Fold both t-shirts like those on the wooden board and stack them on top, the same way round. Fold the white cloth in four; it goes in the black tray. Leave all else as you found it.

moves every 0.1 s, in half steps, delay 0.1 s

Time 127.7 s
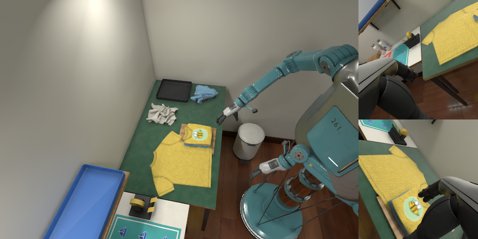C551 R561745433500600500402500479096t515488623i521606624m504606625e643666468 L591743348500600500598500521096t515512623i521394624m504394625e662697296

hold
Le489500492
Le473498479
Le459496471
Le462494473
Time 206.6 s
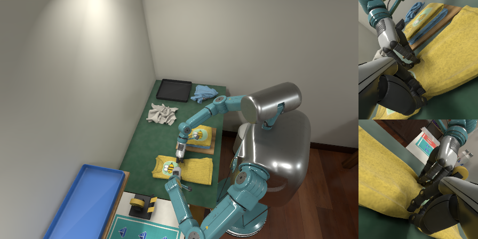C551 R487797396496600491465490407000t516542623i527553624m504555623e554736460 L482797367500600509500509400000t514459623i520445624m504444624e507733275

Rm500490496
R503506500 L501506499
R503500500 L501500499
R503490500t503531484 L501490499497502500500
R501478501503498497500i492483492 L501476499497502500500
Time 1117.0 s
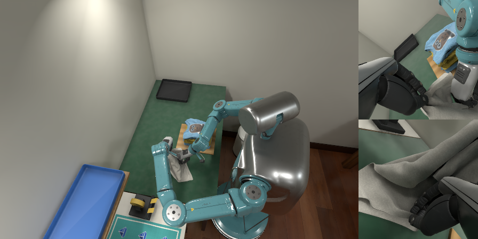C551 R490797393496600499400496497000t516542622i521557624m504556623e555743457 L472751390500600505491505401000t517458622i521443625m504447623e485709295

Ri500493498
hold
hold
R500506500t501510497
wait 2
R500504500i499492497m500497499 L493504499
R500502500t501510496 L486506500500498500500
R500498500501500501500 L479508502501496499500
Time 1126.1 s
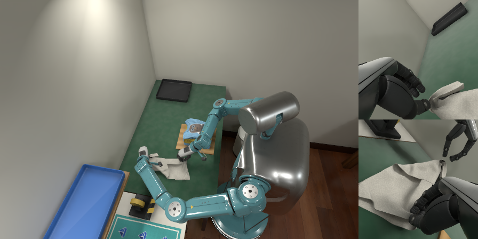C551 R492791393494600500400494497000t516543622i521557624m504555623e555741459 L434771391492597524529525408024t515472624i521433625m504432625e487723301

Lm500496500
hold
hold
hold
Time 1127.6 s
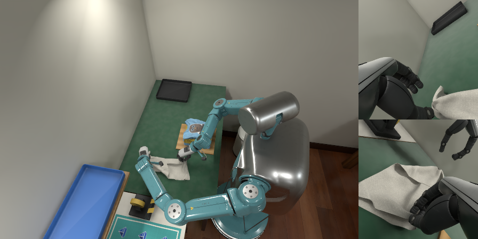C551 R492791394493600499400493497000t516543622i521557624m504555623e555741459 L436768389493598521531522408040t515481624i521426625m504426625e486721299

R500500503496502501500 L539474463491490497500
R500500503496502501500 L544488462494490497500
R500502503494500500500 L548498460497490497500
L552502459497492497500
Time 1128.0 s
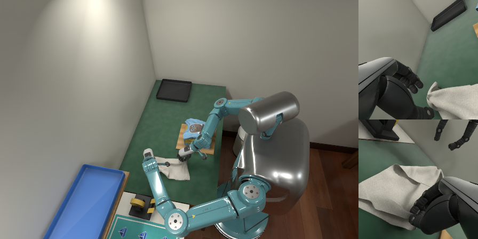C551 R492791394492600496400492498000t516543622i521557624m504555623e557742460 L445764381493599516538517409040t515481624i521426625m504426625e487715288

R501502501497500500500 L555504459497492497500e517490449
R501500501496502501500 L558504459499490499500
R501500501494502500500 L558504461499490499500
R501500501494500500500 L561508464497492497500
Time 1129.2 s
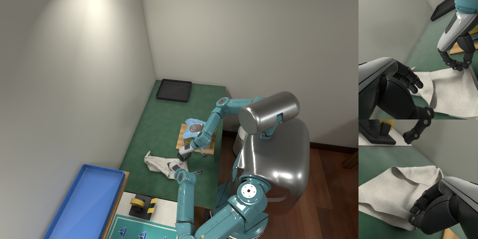C551 R492791394491599486400491501000t516543622i521557624m504555623e561743463 L481770364491599511560514421040t515481624i521426625m504426625e498719266

R501502501496500501500 L554538500499486499500
R500502503496500499500 L548534503499486499500
R500500500497500500500 L538528504500490500500
L525520503500494500500
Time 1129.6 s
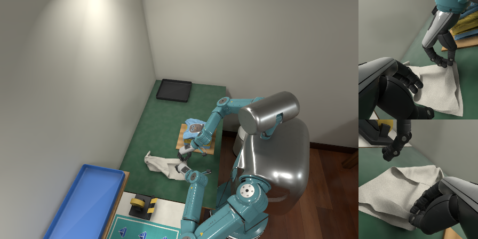C551 R492791395491598484400491501000t516543622i521557624m504555623e562743464 L492777364491599510568513428040t515481624i521426625m504426625e499727269

L513512501500496500500
hold
hold
hold
L501506504499498499500t500499500m500501500
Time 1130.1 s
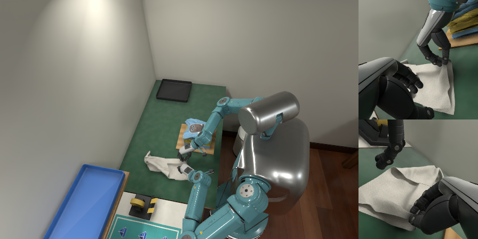C551 R492791395491598484400491501000t516543622i521557624m504555623e562744464 L494780364490599510569514429040t515481624i521426625m504426625e500730270

L501514510t500498500i500501501m500502500
R500500500499500499500 L501522513497496497500t500495499i500501500
L500528514497492497500t501492499i500504500m500502500
L500532514497492497500t500499500i500501500m500501500
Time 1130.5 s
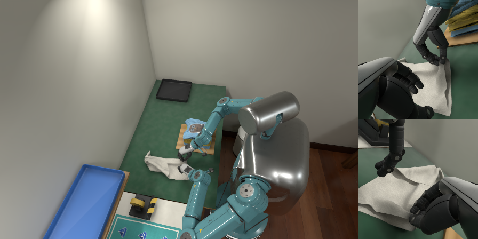C551 R492791394491598483400491501000t516543622i521557624m504555623e562744464 L495783366492599508571512431036t515478624i521427625m504427625e499732273

L499532513497492497500t500497500i500504500m500502500
L500532508497494497500t500502501i500501500
L500532506497496500500t500497500i500503500
L499532504t500501500i501500500e501510510
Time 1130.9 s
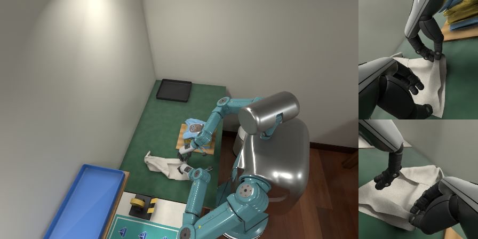C551 R492791395491598483400491501000t516543622i521557624m504555623e562744464 L495790368493600506575509434031t515476624i521430625m504429625e499737277

L499528501500498500500t500501500
L499520501i500499500
L500516500
hold
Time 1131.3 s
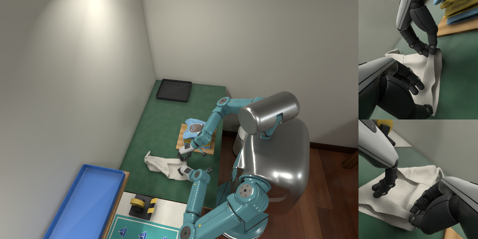C551 R492791395491598483400491501000t516543622i521557624m504555623e562744464 L494795369493600505576509435031t515476624i521430625m504430625e500739279

hold
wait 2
L500502500
L500504500
L499506501
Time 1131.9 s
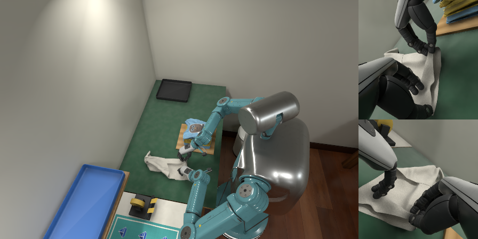C551 R492791395491598483400491501000t516543622i521557624m504555623e562744464 L494796369493600505576509435031t515476624i521430625m504430625e500740279

L499506501
L500508500
L500508500
L500508500
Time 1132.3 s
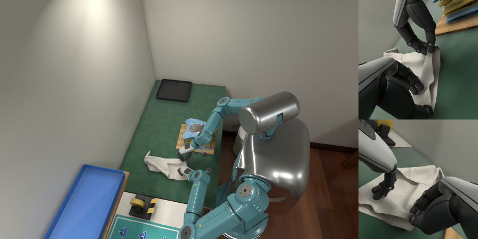C551 R492791395491598483400491501000t516543622i521557624m504555623e562743464 L494797369493600506576509435032t515476624i521430625m504430625e501740279

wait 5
Lt502501501
hold
hold
hold
L500506500t501498500i500501500m500501500
L500506500501500501500t501493498i500504499m500502499
L499506501t501487497i500508498m500504499
L496506501503500503500t502482495i500510497m500506498
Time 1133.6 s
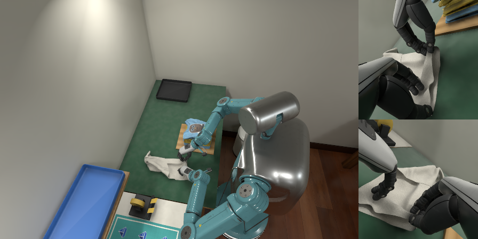C551 R492791394491598483400491501000t516543622i521557624m504555623e562744464 L494797369493600506576509435028t514475624i521432625m504431625e501740279

Li500507498
Lt501491498i500505499m500504499
L499502501501500501500i500503500
L497504503503500503500t500497500i500503500m500502500
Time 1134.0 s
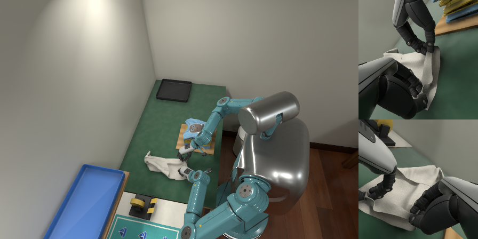C551 R492791395491598483400491501000t516543622i521557624m504555623e562744464 L494797369492599507575510435005t516459620i521441622m504437623e501741279

L497506503t500497500i500503500m500503500
L497508503501500501500t500496499i500503499m500503500
Lt501495499i500504499m500503500
L496508501501500501500m500503500
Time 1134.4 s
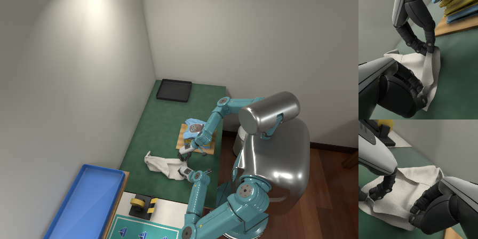C551 R492791394491598483400491501000t516543622i521557624m504555623e562743464 L493798370491599508575512435002t516458621i521443623m504440623e501741279

L494506503t501494499
L496506501501498501500i499505499
L494506503t501493498m500503499
R499500501 L496506501501500501500
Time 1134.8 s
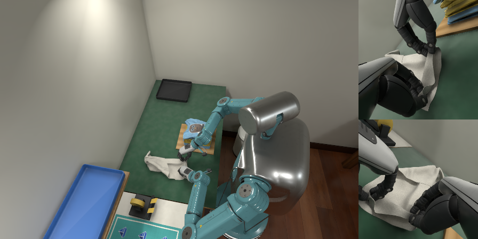C551 R492791394491598483400491501000t516543622i521557624m504555623e562744464 L493798370490599509575514436001t516458621i521443623m504441624e502741279

L496506501t501492497i500506498
L496506501500500503500m500503499
hold
L496504501501500501500
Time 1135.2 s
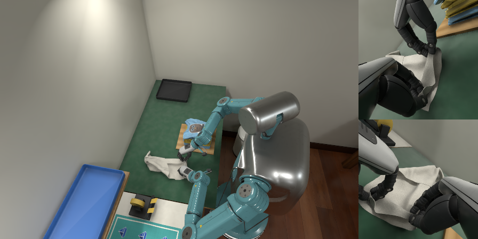C551 R492791395491598483400491501000t516543622i521557624m504555623e562743464 L493797371489599510575515436001t516458622i521443624m504441624e502742279

hold
L497506500
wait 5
R500498500 L499494499
R500494500500500503500 L497484497
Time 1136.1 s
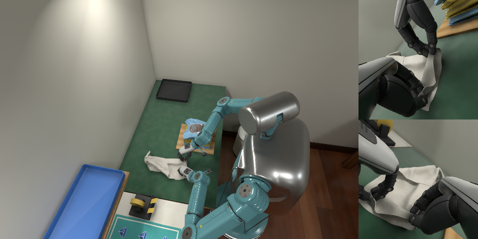C551 R492791395491598483400491501000t516543622i521557624m504555623e562743464 L492797371488599511575516436001t516458622i521443624m504441624e502742278

R500492500 L499474499
R500492500 L500472497499500501500
R499492501e496490504 L500472497
R499492501499500501500 L499474499
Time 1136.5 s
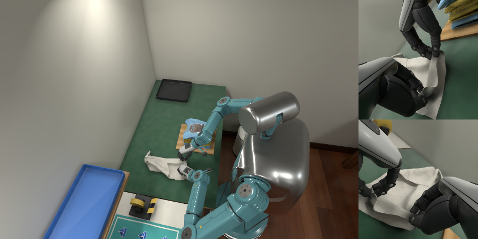C551 R492790395490598483401490501000t516543622i521557624m504555623e562743464 L492793370488599510575516436001t516458622i521443624m504441624e501740278

L499482499
hold
hold
R500500500
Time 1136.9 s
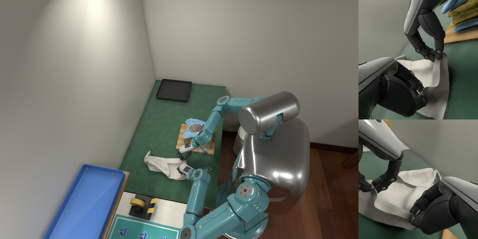C551 R492789395489598482401489501000t516543622i521557624m504555623e562742465 L492789370488599510575516436001t516458622i521443624m504441624e500739278

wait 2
L500510500499498499500
L500520497
L500524497500500497500
L500524497500500497500
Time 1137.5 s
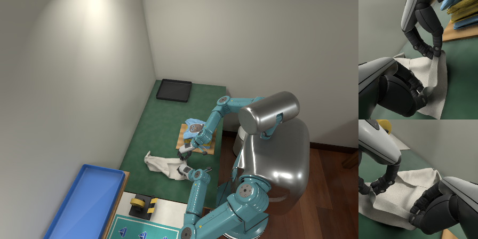C551 R492789395489598482401489501000t516543622i521557624m504555623e562742465 L492792370488599509576515436001t516458622i521443624m504441624e501739278

L499524499497500497500
L500522500
L500514500499500499500
L500506500
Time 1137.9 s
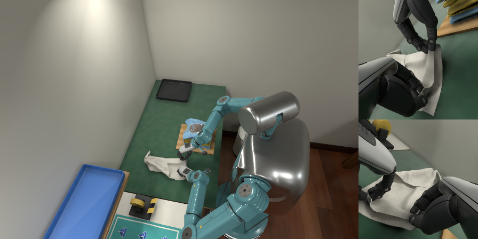C551 R492789395489598482401489501000t516543622i521557624m504555623e562742465 L492797370490599508576513436001t516458622i521443624m504441624e502741278

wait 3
L501500499499500499500t501493498
L503498497500502497500t500501500i500501500m500499500
L503498497500502497500t500509502i500495501m500496501
L503500497499500499500t499511503i500494502m500495502
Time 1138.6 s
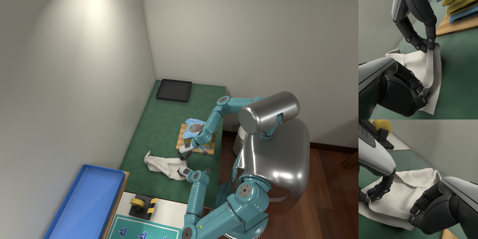C551 R492789395489598482401489501000t516543622i521557624m504555623e562742465 L492797369491599508576511436001t516458622i521443624m504441624e502741278

L504500499499500499500t499512502i500492501m500494501
L504500499497500497500t500507501i500496500m500497500
L503500497t500507500i500495500m500496500
L503500497t500504500i500498500m500498500
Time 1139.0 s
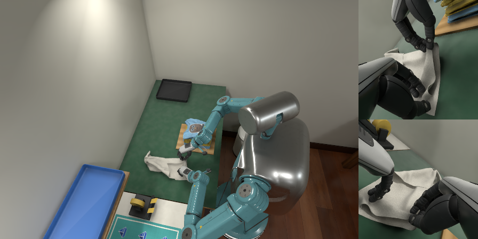C551 R492789395489598482401489501000t516543622i521557624m504555623e562742465 L493797369493600507576510435019t515470624i521436625m504435625e502740278

L503498497499500499500t500506500i500496500m500496500
L503498497t500503500
L503500497499500499500t500504500i500495500m500496500e493492501
L503500497497500497500m500497500e493492501
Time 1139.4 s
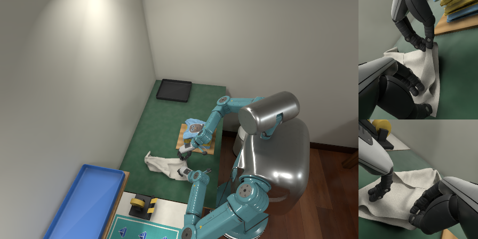C551 R492789395489598482401489501000t516543622i521557624m504555623e562742465 L494796368494600506576508435028t515475624i521432625m504432625e501740278

hold
Lt500503500i500498500m500497500
L500492500m500498500
L500480500t500503500i500497500m500497500
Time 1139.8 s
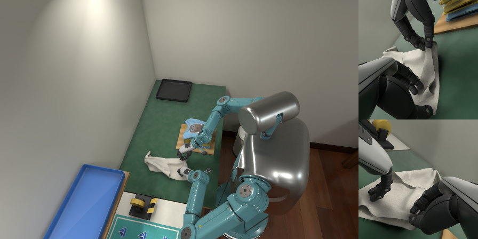C551 R492789395489598482401489501000t516543622i521557624m504555623e562742465 L494796368495600504576507435034t515478624i521428625m504428625e501739278

L500470500t500503500
L500470500m500498500
L500480500
L500492500
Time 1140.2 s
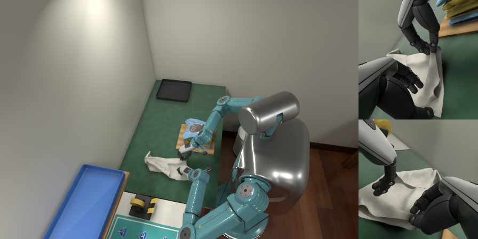C551 R492789395489598482401489501000t516543622i521557624m504555623e562742465 L494791368495600504576507435040t515481624i521425625m504426625e500737278

hold
hold
hold
R500498500500498500500 L507498504504496504500i500499500m500499500
R500496500497496500500 L514494508506490508500t501502500i500498500m500498500
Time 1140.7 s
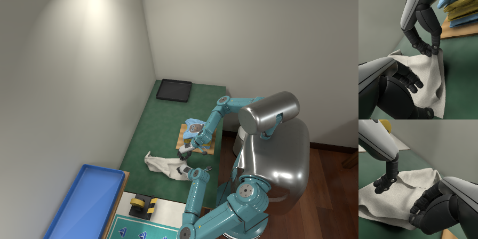C551 R492789395489598482401489501000t516543622i521557624m504555623e562742465 L494790368495600504576507435041t515481624i521425625m504425625e499737278

R501492501494494500500 L520492514509486514500
R501490501493494501500 L521492518511482517500t500503500i500498500m500498500
R500490503492494503500 L521494518513480518500
R500490503492494503500 L520494517511480520500i500498500m500498500e517540537
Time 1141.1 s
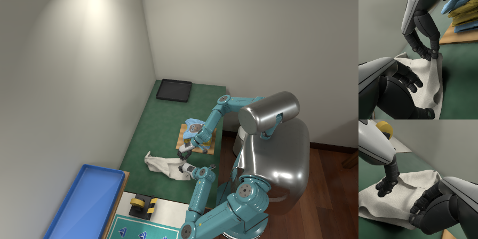C551 R492788395490597479401489498000t516543622i521557624m504555623e563741467 L497789371486598509580517443045t515483624i521423625m504423625e502743282

R501490501492494500500 L517498517511480520500e516538538
R500490500492494500500 L513500515511480520500t500501500i500498500
R500492503492494500500 L510502516511480520500
R500492503493492501500 L507504516509480520500
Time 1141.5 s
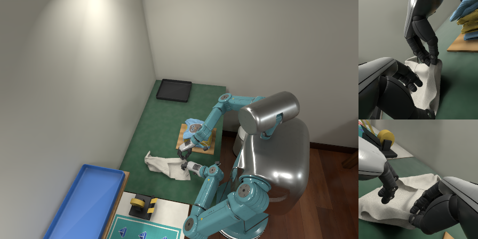C551 R492785395490596473401488494000t516543622i521557624m504555623e565740469 L500788374470594515584533458048t515485624i521421625m504421625e505751289

R501490501493492501500 L504508516509480520500
R501492501492494500500 L502510516507480521500
R500492503493494501500 L503514514506482520500e531530534
R500492503494494500500 L501514513506484517500e538532524
